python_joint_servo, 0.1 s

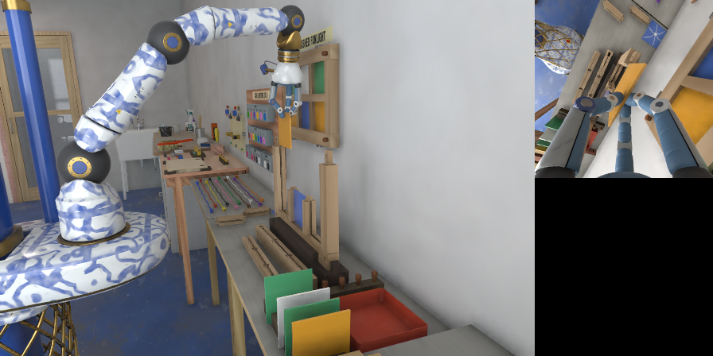R joints 0 33 11 53 8 92 9, 592 110 1205, 0 25 -97, 100 0 0, 0, tips 0 -8 145, 5 5 145, -5 5 145. Torso joints 566. Base. Camera 231 -914 1263, 27 94 -22, 96 -29 -4
arm.servo_j([0.006, 0.580, 0.190, 0.925, 0.142, 1.606, 0.155])
arm.gripper.move(0.000)
arm.move_thumb(0.000, -0.008, 0.145)
arm.move_index(0.005, 0.005, 0.145)
arm.move_middle(-0.005, 0.005, 0.145)
torso.move(0.566)
base.move(0.000, 0.000, 0.000)

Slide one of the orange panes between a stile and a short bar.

arm.servo_j([0.008, 0.576, 0.189, 0.952, 0.143, 1.583, 0.150])
arm.gripper.move(0.036)
arm.move_thumb(0.000, 0.020, 0.125)
arm.move_index(-0.025, -0.015, 0.114)
arm.move_middle(0.025, -0.015, 0.115)
